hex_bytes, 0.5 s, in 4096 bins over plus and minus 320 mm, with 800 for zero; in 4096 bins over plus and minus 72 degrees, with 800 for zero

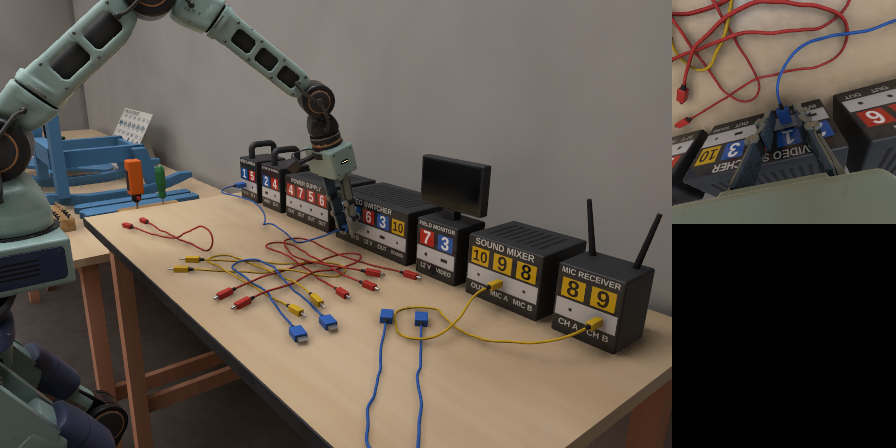R 24 352 1144, 23 96 17, -60 0 80, 34. Base. Camera 415, 0 30 95, 100 0 0

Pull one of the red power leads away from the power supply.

85B81A726820809866C11800800800
